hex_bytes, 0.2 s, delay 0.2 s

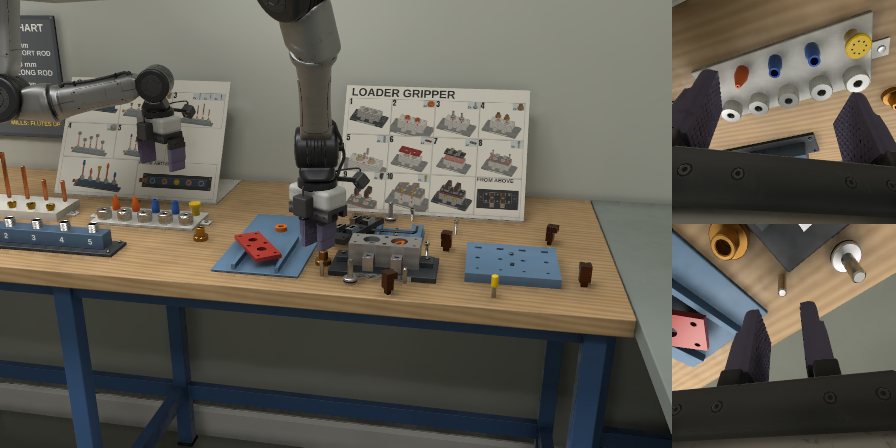R -34 498 1229, 0 100 0, 75 -1 -66, 28. L -390 448 1579, 0 100 0, 76 0 -65, 94. Base. Camera 573, 0 36 93, 100 0 0

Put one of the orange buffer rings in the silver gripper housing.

81B80B8CF81E807802B46800800800800800800000800800800
